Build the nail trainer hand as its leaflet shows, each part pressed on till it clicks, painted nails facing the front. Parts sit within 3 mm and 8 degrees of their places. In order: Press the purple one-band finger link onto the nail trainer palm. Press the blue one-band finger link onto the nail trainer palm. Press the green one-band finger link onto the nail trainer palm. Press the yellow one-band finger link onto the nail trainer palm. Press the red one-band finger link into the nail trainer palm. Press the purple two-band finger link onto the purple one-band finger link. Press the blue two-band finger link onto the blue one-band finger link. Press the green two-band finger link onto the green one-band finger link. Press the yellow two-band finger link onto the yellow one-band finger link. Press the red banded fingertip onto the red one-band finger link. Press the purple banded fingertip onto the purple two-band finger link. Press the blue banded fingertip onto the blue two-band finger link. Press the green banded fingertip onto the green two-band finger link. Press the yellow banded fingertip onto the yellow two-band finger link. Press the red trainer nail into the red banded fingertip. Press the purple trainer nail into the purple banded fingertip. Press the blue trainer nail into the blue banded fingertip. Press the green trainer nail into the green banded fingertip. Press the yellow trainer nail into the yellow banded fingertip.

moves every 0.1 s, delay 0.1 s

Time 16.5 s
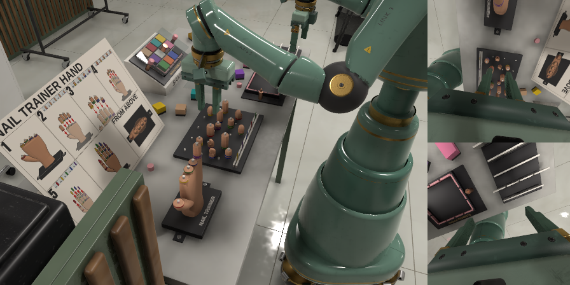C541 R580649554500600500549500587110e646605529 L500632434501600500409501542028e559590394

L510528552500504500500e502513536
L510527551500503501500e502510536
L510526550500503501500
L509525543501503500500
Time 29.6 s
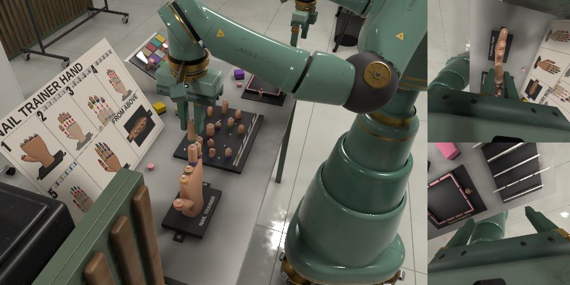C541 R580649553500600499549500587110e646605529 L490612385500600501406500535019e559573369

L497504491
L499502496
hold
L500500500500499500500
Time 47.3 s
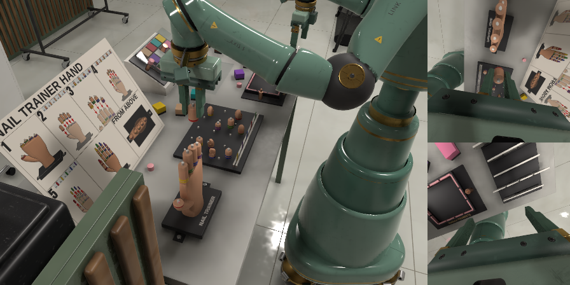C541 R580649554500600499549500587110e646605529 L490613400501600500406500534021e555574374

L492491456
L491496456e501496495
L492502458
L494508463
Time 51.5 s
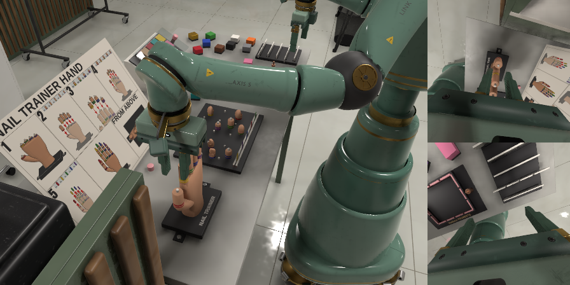C541 R580649554500600499549500587110e646605529 L484620369499600499406500533027e556574373

L504480517501501499500
L506486526501502499500
L509493537500502500500e503505502
L511499545500503500500e503508505
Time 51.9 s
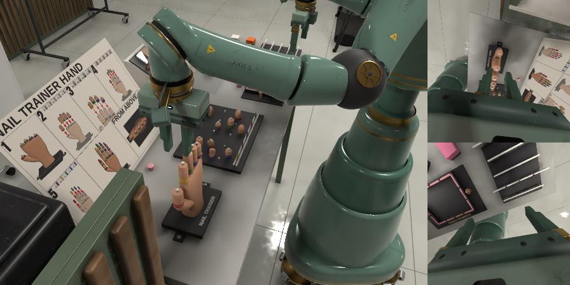C541 R580649553500600500549500587110e646605529 L486612380499600499406500535027e557574372

L512504549501503499500e502509507
L512508549501503499500e500509510
L512514549e501513514
L512520550501502500500e501517519
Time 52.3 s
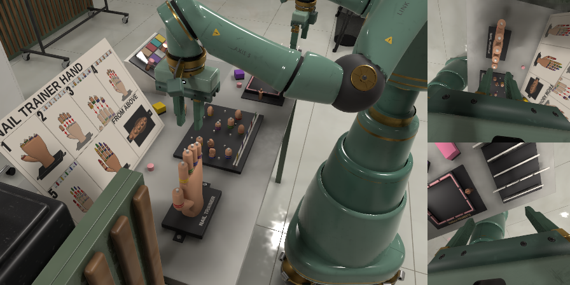C541 R580649553500600499549500587110e646605529 L491616401500600499408500539027e557579377

L512525550501503500500e502520524
L512528549500503500500e504521528
L512532548500503500500e505522531
L512535548501503500500e507521532
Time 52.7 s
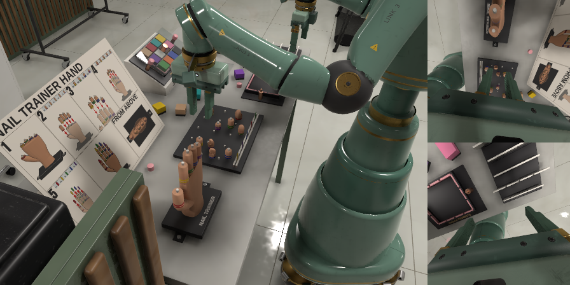C541 R580649554500600499549500587110e646605529 L496626419500600499409500542027e559587388

L512536549501503500500e507519533
L512536549500503500500e506516533
L513536549500503500500e506513532
L512534547501503501500
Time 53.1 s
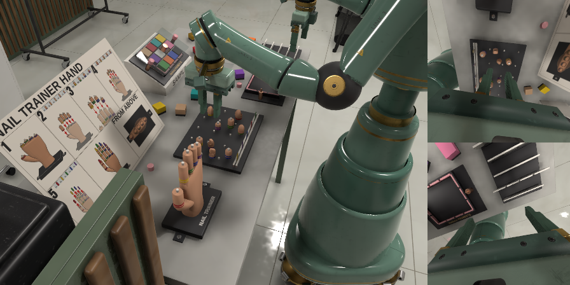C541 R580649554500600499549500587110e646605529 L501644443501600500411501547027e561594403

L510531540
L507527531500502501500
L505522520
L503516512
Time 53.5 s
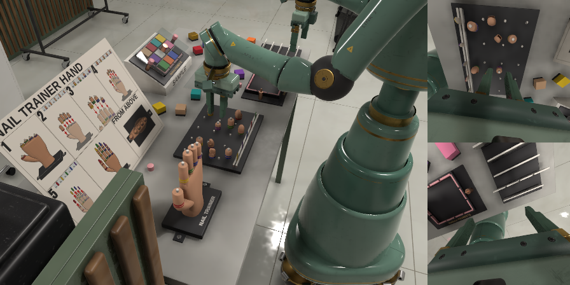C541 R580649554500600499549500587110e646605529 L504655456500600499413501549027e561596413

L502509505
hold
hold
hold
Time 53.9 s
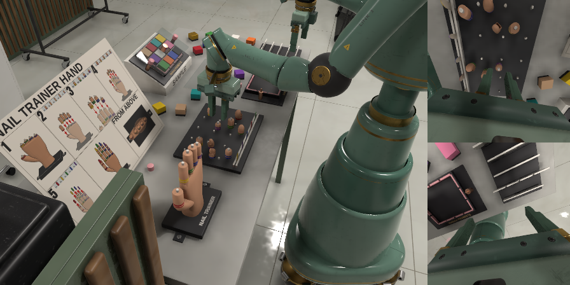C541 R580649554500600499549500587110e646605529 L505658459500600500413500549027e562596414

L500507499
L500514499
L500517499
L500517500
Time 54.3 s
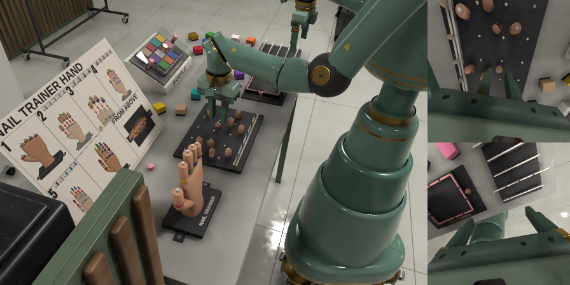C541 R580649554500600499549500587110e646605529 L505662458500600500413500549027e561596415

L501514500
L501510500
L500506500
L500503500501500500473
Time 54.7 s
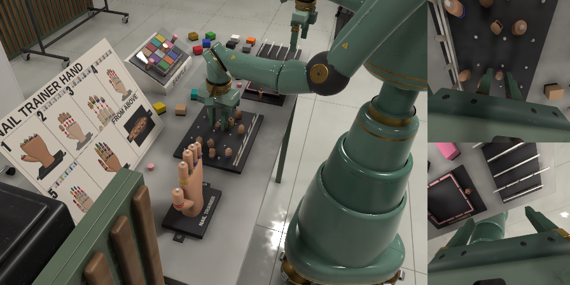C541 R580649554500600499549500587110e646605529 L505668458500600500413500549027e561596416

hold
hold
hold
L500498500
L500489500
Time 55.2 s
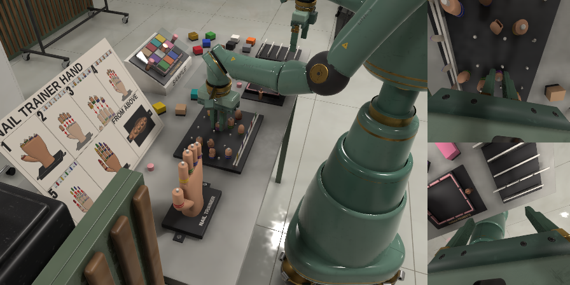C541 R580649554500600499549500587110e646605529 L505668458500600501413500549016e561596415

L500479499
L500473496
L499471491
L497468483499499499500
